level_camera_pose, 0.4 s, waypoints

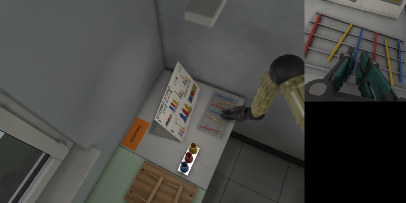R 270 1431 607, -57 77 30, 47 0 88, 15. Base. Camera 1467, -12 88 45, 99 13 0
R567858402443577530547500588015 B500500500

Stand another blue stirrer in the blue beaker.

R568858402443577530547500588000
